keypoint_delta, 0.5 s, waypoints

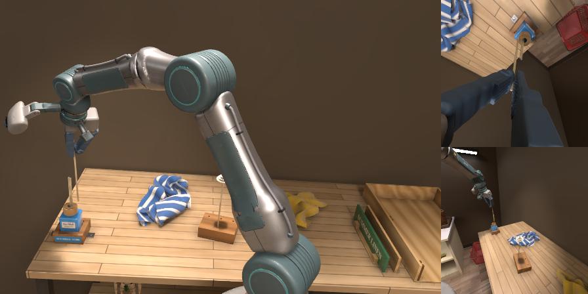R -374 547 1037, -20 91 35, -90 -3 -43, 3. Base. Camera 853, 4 44 90, 100 -8 0

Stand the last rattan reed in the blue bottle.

R482511499494501495502501499 B500500500
